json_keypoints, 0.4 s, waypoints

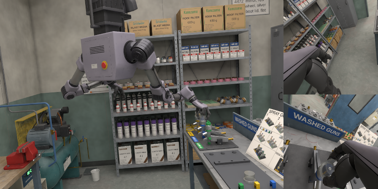R 599 -287 165, 0 -1 -100, 18 -98 1, 40, tips 12 17 124, 23 71 125, 5 71 125, -12 43 56, -28 40 51. L 401 362 323, 0 0 -100, -100 0 0, 96, tips 15 12 123, 26 -105 124, 5 -106 125, -16 -106 122, -40 -102 103. Base. Camera -932 -1012 583, 76 64 -13, 64 -77 -8
{"right": {"points": [598.2, -286.1, 285.0, 593.3, -257.7, 164.8, 603.9, -316.3, 165.3], "thumb": [12.3, 16.8, 124.5], "index": [22.7, 71.2, 125.5], "middle": [5.0, 71.3, 125.0], "ring": [-11.8, 43.1, 55.6], "little": [-27.7, 39.8, 51.4]}, "left": {"points": [401.0, 362.0, 442.7, 343.0, 361.9, 322.7, 459.0, 361.9, 322.7], "thumb": [15.0, 12.0, 123.1], "index": [25.9, -105.4, 124.4], "middle": [5.0, -106.2, 125.3], "ring": [-16.1, -106.3, 121.7], "little": [-39.7, -102.0, 103.2]}, "base": [0.0, 0.0, 0.000]}

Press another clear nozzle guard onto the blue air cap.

{"right": {"points": [596.6, -284.4, 287.6, 591.5, -253.1, 167.3, 603.0, -317.7, 167.9], "thumb": [12.3, 12.4, 124.2], "index": [22.8, 75.4, 125.4], "middle": [5.0, 75.5, 125.0], "ring": [-11.6, 43.2, 55.6], "little": [-27.4, 39.9, 51.3]}, "left": {"points": [400.7, 361.8, 443.0, 342.7, 361.9, 322.9, 458.7, 361.8, 323.0]}, "base": [0.5, 0.6, 0.000]}
